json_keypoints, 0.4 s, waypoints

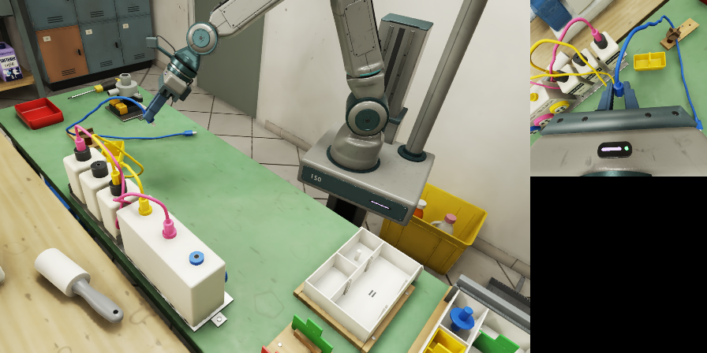R 455 -432 1046, 54 -35 -77, -70 -69 -18, 17. Camera 1013 182 1502, -70 -35 -62, -51 86 9
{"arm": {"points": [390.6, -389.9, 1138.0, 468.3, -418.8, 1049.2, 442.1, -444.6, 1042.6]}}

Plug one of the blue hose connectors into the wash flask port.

{"arm": {"points": [429.7, -337.1, 1105.5, 525.0, -380.8, 1046.3, 514.4, -398.1, 1045.4]}}
